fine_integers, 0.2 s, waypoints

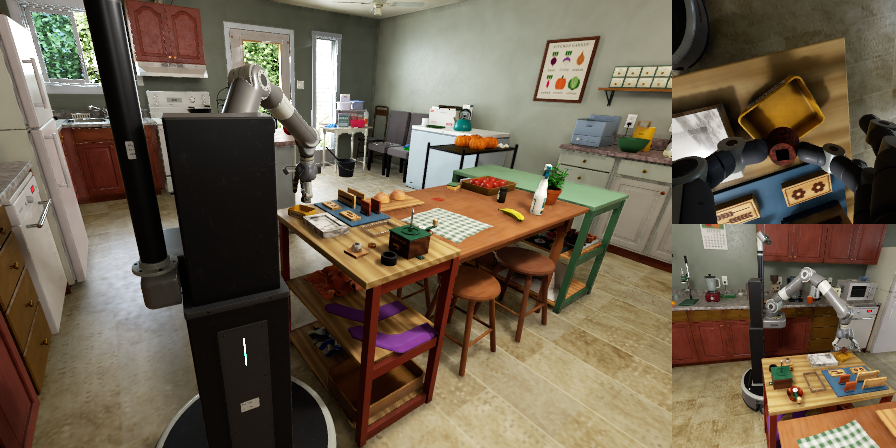R 569 -415 887, 17 -2 -98, 97 -14 17, 29, tips 0 -28 159, 30 95 176, 0 24 161, -30 95 176. Base. Camera -796 77 1362, 83 -40 -38, -42 -91 3
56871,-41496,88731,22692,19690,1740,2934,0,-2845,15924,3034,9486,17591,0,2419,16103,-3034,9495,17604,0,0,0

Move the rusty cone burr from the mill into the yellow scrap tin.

59109,-40338,87331,22733,19538,1869,1467,0,-1003,14881,3034,9449,17608,0,-347,14453,-3034,9486,17607,1,-1,4
